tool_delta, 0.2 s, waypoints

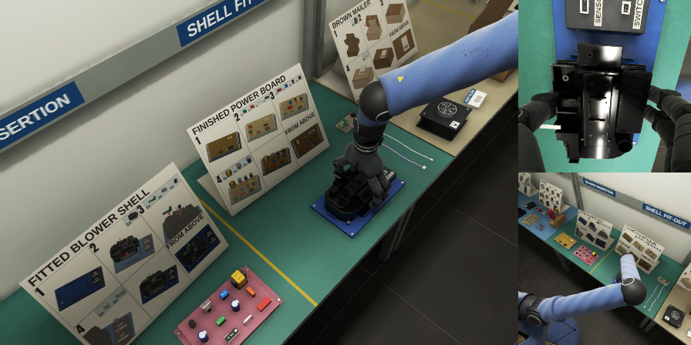R 223 949 694, 1 100 -1, 70 -1 -72, 111, tips 0 -69 177, 15 64 178, -15 64 178. Base. Camera 1804, -6 78 63, 100 7 0

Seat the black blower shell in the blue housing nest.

R500500502500500500485t500522501i500483500m500483500 B500500500
